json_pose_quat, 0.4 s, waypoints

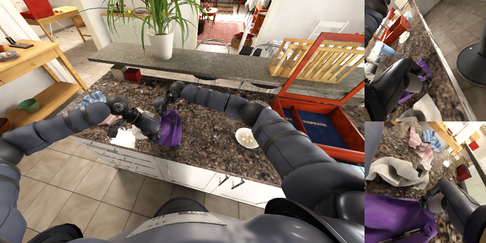R 600 66 24, 1 1 -100, 50 87 1, 0, tips 14 38 126, 23 45 124, 7 49 126, -10 43 56, -22 42 51. L 426 94 43, 0 -1 -100, 22 98 -1, 0, tips 16 -41 123, 17 -54 124, 6 -45 63, -10 -43 56, -22 -42 51. Base. Head -6 52. Camera 125 -7 545, 62 -6 -78, -10 -100 0
{"right": {"position": [0.600, 0.066, 0.024], "rotation": [0.003, 0.258, 0.966, 0.005], "gripper": 0.000, "thumb": [0.014, 0.038, 0.126], "index": [0.023, 0.045, 0.124], "middle": [0.007, 0.049, 0.126], "ring": [-0.010, 0.043, 0.056], "little": [-0.022, 0.042, 0.051]}, "left": {"position": [0.426, 0.094, 0.043], "rotation": [0.001, -0.111, -0.994, 0.006], "gripper": 0.000, "thumb": [0.016, -0.041, 0.123], "index": [0.017, -0.054, 0.124], "middle": [0.006, -0.045, 0.063], "ring": [-0.010, -0.043, 0.056], "little": [-0.022, -0.042, 0.051]}, "base": [0.000, 0.000, 0.000], "head": [-0.099, 0.902]}

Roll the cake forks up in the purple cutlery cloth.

{"right": {"position": [0.602, 0.063, 0.035], "thumb": [0.018, 0.071, 0.111], "index": [0.019, 0.034, 0.118], "middle": [0.005, 0.035, 0.117], "ring": [-0.010, 0.042, 0.056]}, "left": {"thumb": [0.019, -0.063, 0.112], "index": [0.022, -0.031, 0.113]}}
